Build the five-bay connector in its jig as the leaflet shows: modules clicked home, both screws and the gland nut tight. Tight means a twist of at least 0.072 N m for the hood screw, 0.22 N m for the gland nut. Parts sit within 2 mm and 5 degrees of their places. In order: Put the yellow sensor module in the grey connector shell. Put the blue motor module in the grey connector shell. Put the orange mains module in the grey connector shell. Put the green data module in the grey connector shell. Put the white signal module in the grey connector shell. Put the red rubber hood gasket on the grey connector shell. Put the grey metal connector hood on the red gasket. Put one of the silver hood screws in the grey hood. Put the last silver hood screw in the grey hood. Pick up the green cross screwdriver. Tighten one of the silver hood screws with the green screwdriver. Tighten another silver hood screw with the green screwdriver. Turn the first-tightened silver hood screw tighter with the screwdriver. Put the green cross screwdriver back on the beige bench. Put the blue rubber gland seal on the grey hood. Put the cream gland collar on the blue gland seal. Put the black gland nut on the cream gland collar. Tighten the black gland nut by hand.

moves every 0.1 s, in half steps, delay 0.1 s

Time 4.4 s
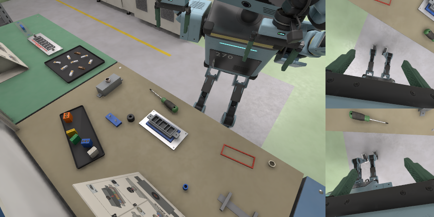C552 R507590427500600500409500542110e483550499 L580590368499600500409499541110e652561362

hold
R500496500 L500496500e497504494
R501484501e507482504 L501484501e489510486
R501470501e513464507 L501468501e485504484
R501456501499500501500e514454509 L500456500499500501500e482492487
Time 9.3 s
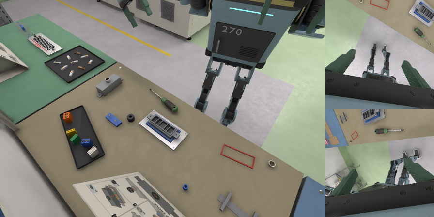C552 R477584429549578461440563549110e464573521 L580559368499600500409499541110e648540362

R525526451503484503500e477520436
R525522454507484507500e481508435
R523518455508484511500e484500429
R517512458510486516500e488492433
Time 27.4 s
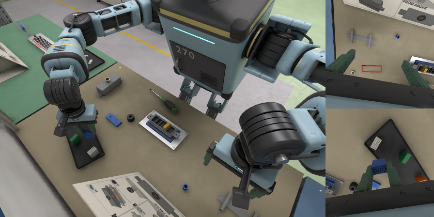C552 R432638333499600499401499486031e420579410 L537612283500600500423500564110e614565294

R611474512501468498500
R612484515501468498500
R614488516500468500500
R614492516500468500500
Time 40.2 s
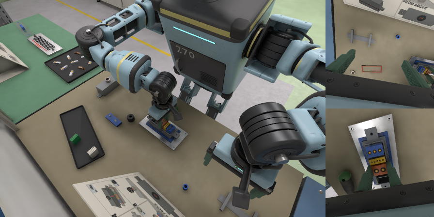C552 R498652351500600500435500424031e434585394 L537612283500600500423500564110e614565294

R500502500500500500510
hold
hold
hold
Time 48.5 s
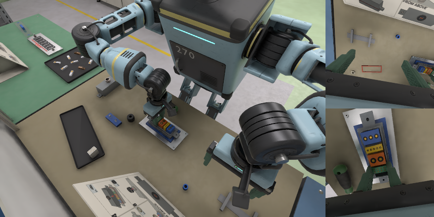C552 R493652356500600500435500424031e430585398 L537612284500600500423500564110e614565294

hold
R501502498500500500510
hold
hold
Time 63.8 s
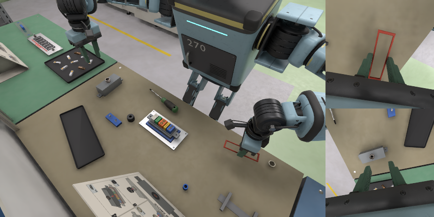C552 R425609403500600500435500424041e423569479 L568649321499600500547500589034e644579314

L412462536500508500500e395474457
L401472542500508500500e380474460
L400480544500508500500e374480470
L399488545500510500500e373488479
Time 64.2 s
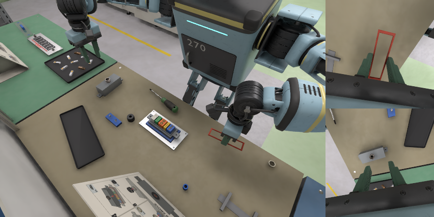C552 R425609403500600500435500424041e423569479 L551640328499600500551500586034e624574306

L397494546500510500500e374492489
L395498545500508500500e374496501
L398500544502508501500e379498513
L399508545502510501500e388504518
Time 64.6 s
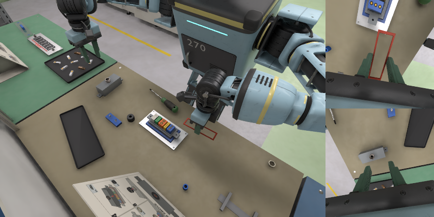C552 R425609403500600500435500424041e423569479 L528638337500600500557500582034e596572303

L400514544501510503500e393510525
L404520541499508502500e397514533
L413520537499508502500e413514535
R500500500 L437518528
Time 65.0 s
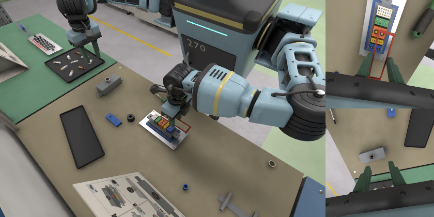C552 R425609403500600500435500424041e423569479 L506641346500600500562500578034e572574308

L460512516500504500500
L483504506
hold
L501500498501500503500
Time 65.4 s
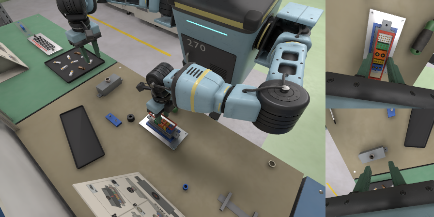C552 R425609403500600500435500424041e423569479 L496643351500600500565500576034e562576312

hold
hold
L500506500
L500512500
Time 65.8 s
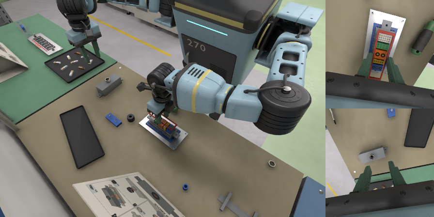C552 R425609403500600500435500424041e423569479 L496643350499600500565500576034e562576312

L500518500
L502520501498500499500
L502518501
L500514500
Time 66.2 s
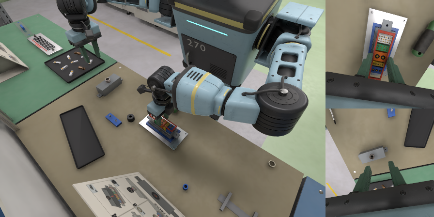C552 R425609403500600500435500424041e423569479 L496647351500600500565500576034e562578312

L500510500
L500506500501500498504
hold
hold
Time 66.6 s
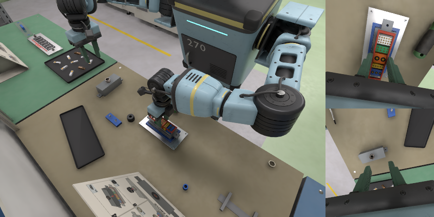C552 R425609403500600500435500424041e423569479 L496649351500600500565500576035e561579312

hold
hold
hold
hold
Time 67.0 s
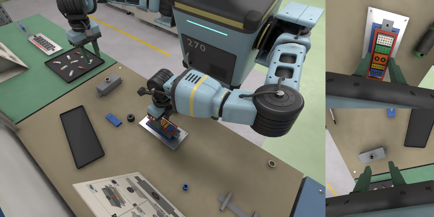C552 R425609403500600500435500424041e423569479 L496649351500600500565500576042e561579312

hold
hold
L500504500
L500506500
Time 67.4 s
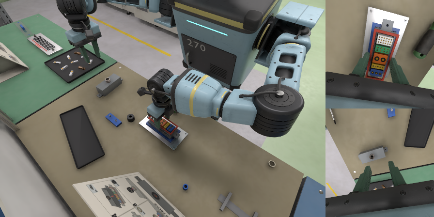C552 R425609403500600500435500424041e423569479 L496649351500600500565500576048e561579312

L500508500
L500510500500500500504
L500514500
L498514499499500502510
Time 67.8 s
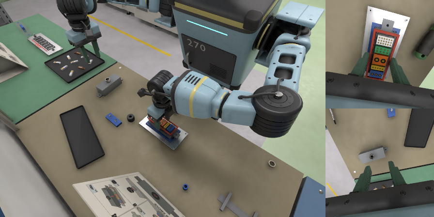C552 R425609403500600500435500424041e423569479 L496651351501600500565500576049e561580312

L498512499
L500510500500500500500
L500510500
L499508502
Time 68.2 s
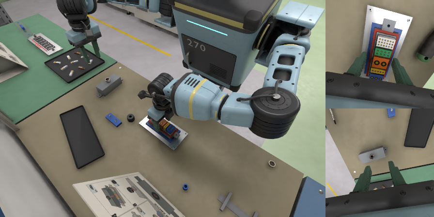C552 R425609403500600500435500424041e423569479 L496654350500600500565500576059e561582313

L500506500500500500490
L500502500
hold
L500500500500500500509
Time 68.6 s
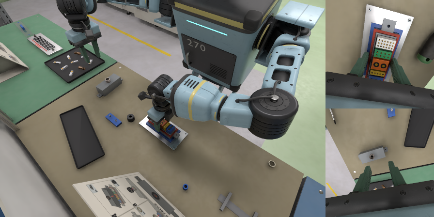C552 R425609403500600500435500424041e423569479 L496655351500600500565500576051e561583313

hold
hold
hold
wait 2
R500512504500514500525 L500488500
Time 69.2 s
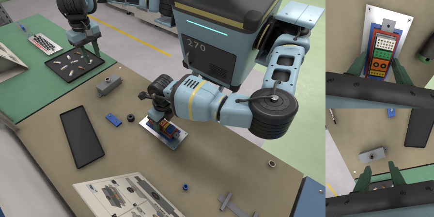C552 R425609403500600500435500424041e423569479 L496655351500600500565500576060e561583313

R501526510500532500500 L500472500e501478498
R504546516500554500500 L500448500e504464498
R506560522500572500500 L504432498e510460494
R506568525498580499500 L515426486e523458488
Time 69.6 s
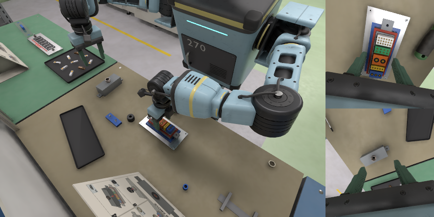C552 R425615405500600500419500441066e423571481 L496649351500600500565500576060e561579312

R506572525498584499500 L530428469
R506572525500586500500e506518529 L547428451
R505572524500586500500e506514525 L560434438
R506568522499584502500 L569442429
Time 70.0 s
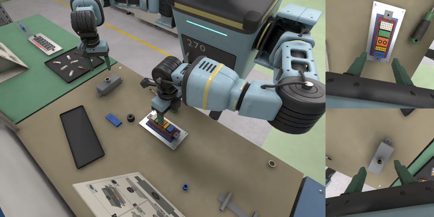C552 R427630411500600500400500500066e424576488 L502633345500600500565500576060e570570308

R507564520500576500500 L572448428
R503548515500558500500 L572454428e595482484
R501532510500536500500 L571458426e594484490
R502514504500518500500 L572462424e594492494
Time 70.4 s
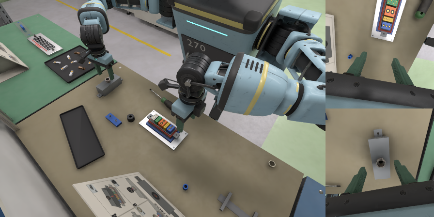C552 R428643415500600500415500552066e425580491 L518621329500600500565500576060e591565304

L575466423e591498500
L575470423e590500504
L576476422e586504508
L575484423e575508511
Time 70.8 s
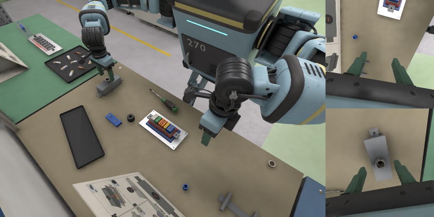C552 R428645415500600500419500559066e425580492 L535613313500600500565500576060e611564304

L569488429e569510513
L551494449500500500500e545508510
L530496469
L513496486
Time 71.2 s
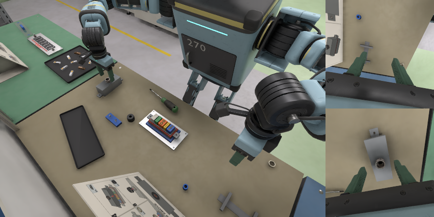C552 R428645415500600500419500559066e425580492 L550611298500600500565500576060e625566307

hold
hold
hold
R497508501
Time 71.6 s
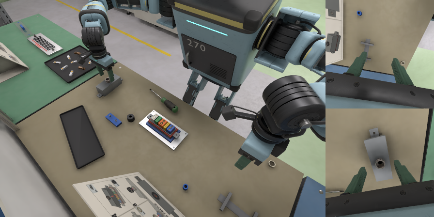C552 R428645415500600500419500559066e425580492 L551610297500600500565500576060e627567307

R497516501
R499528502
R500536500
R500540500
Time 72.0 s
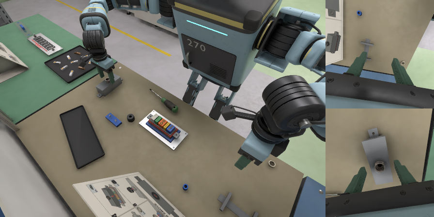C552 R428650416500600500419500559066e425581491 L551610297500600500565500576060e627567307

R500540500
R500532500
R500522500497500501500
R500512500
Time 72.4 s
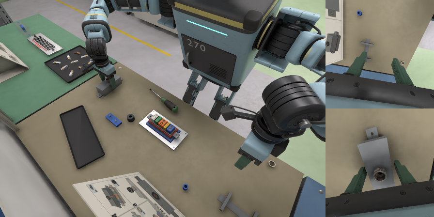C552 R428657415500600500419500559066e425584490 L551610297500600500565500576060e627567307

R499504502500500500460
R500500500500500500460
R500498500500500500460
R500500500500500500460
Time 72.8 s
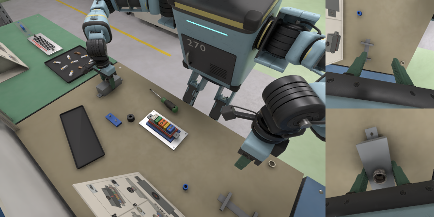C552 R428658415500600499419501559051e425584491 L551610297500600500565500576060e627567307

R500496500500500500490
R500486500500500500490
R500470500500500500490
R501446498
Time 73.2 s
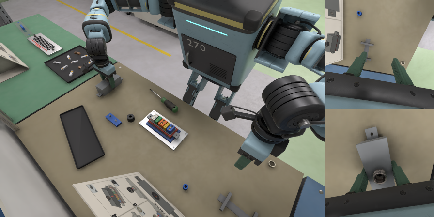C552 R428656416500600499419500559051e425584491 L551610297500600500565500576060e627567307

R506426494500496500500
R516422481500486500500e495472488
R530430464502474501500
R549450440502462501500
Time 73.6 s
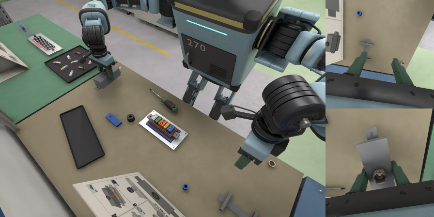C552 R430641413500600499415500553051e425580491 L551610297500600500565500576060e627566307

R565474420500454500500
R574488409500450500500
R577496408500450500500e492494387
R577498408500450500500e500492384
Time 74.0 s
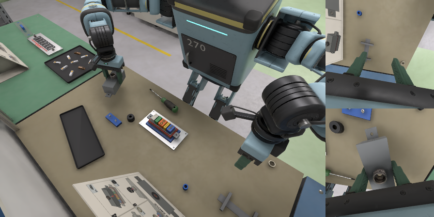C552 R445636396500600500402500520051e422578473 L551610297500600500565500576060e627566307

R575498407500450500500e508494387
R577500408500450500500e517500387
R577498408498450499500e527500386
R577500408500450500500e535500388
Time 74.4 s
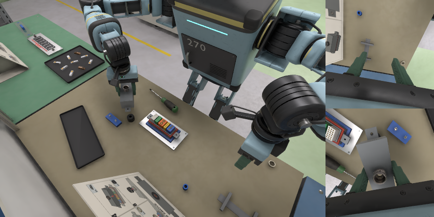C552 R462636376500600500402500482051e424577447 L551610297500600500565500576060e627566307

R577498408500450500500e545500392
R577496408498450499500e553500397
R576502410498450499500e559502403
R569514418500452500500
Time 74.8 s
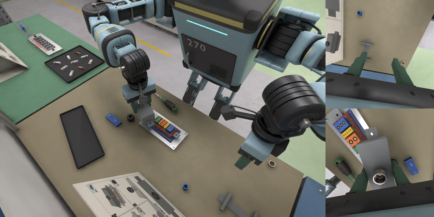C552 R479636356501600500416501446051e434577423 L551610297500600500565500576060e627566307

R557524429500458500500
R537526452497470501500
R520522474497480501500
R505514491
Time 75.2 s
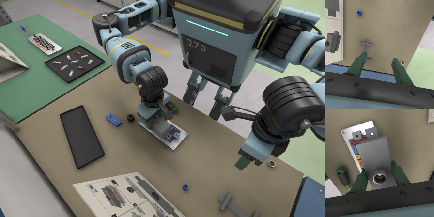C552 R490641343500600500434500425051e446580408 L551610297500600500565500576060e627567307

R501504498
hold
hold
R507500511
R516500521
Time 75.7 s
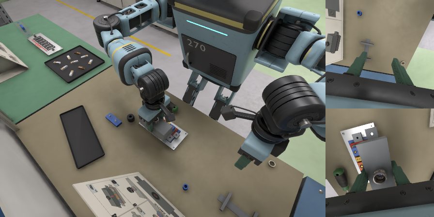C552 R491642343500600499435500424051e447581407 L551610297500600500565500576060e627567307

R525500529
R531502534
R525508529e498498503
R515514518
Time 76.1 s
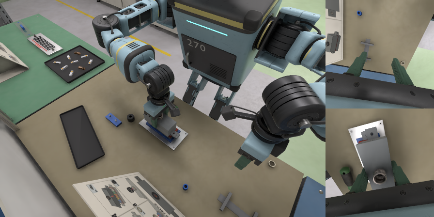C552 R496642349500600499435500424051e446581408 L551610297500600500565500576060e627567307

R507518508
R501522503
R500520500
R500518500
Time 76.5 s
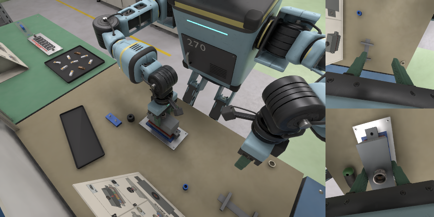C552 R498646351500600500435500424051e446583408 L551610297500600500565500576060e627566307

R500516500
R500512500
hold
R500506500502500501500
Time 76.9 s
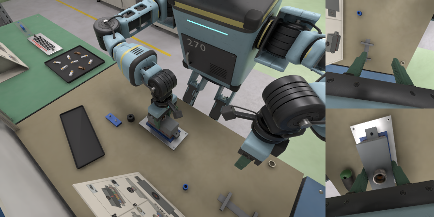C552 R498649351501600499435500424051e446585408 L551610297500600500565500576060e627566307

hold
hold
R500500500500500500500
hold
hold
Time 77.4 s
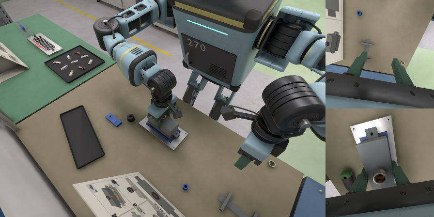C552 R498649351501600500435501424051e446585409 L551610297500600500565500576060e627566307

hold
R500500500500500500510
R500500500500500500509
hold
hold
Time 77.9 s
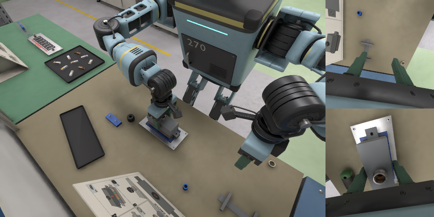C552 R498649351501600500435501424060e446585409 L551610297500600500565500576060e627566307

hold
R500492500501500503500
R501480498
R501456498
R497434501
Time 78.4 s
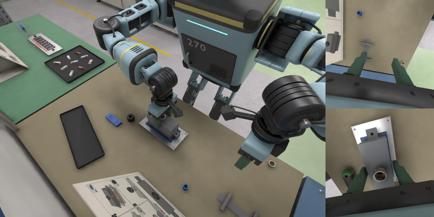C552 R498646351500600500435500424060e446583408 L551610297500600500565500576060e627566307

R481436505
R461454507501500498463
R434480510
R411506513e460498549 L498500499
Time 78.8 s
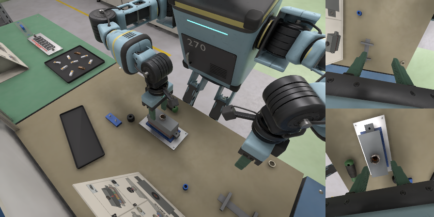C552 R492634352501600500435500424044e443578411 L551610297500600500565500576060e627566307

R399526518e460506553
R398534517
R398542517
R400552516
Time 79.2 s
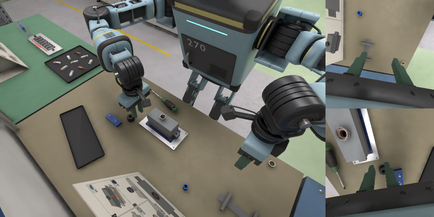C552 R470640355501600500435501424023e435579422 L551610297500600500565500576060e627566307

R405554516
R415554515
R436542511e492514521
R459528506
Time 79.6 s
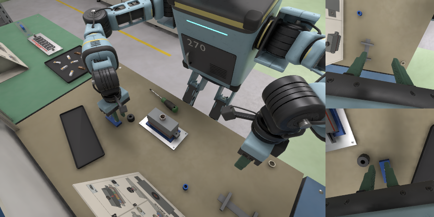C552 R450652358501600500435501424023e430585431 L551610297500600500565500576060e627566307

R480514502
hold
hold
hold
R499506502501500503500
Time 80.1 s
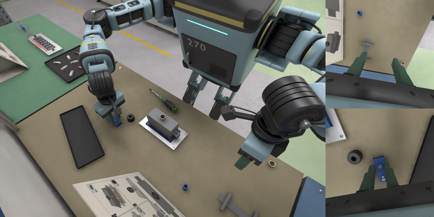C552 R447654358501600500435500424023e429586433 L551610297500600500565500576060e627566307

R498512503
R501516503
R499516502
hold
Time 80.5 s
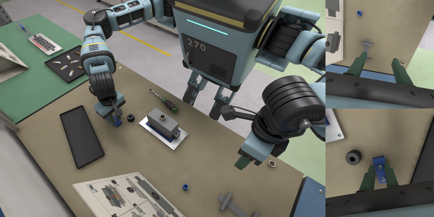C552 R446656359500600500435500424023e430587433 L551610297500600500565500576060e627566307

R500504500500500500477
hold
hold
hold
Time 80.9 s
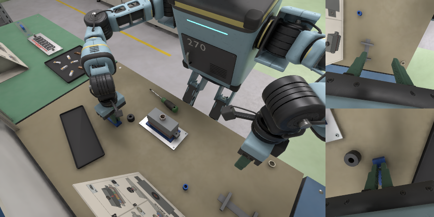C552 R446658359500600500435500424008e430588433 L551610297500600500565500576060e627566307

R500498500
R500486500
R500470500
R500448500
R503426499
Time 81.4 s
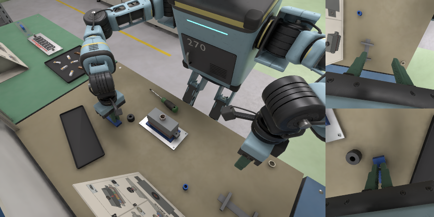C552 R446655359499600500435500424008e429587433 L551610297500600500565500576060e627566307

R509408496e498450499
R517402494e501446494
R538412487e508456482
R558434480e515468470
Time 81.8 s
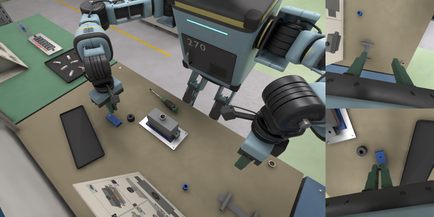C552 R448636358499600500435499424008e429577433 L551610297500600500565500576060e627566307

R580462470e524480454
R598488462e534494439
R608502459e541498434
R609506460e547498432
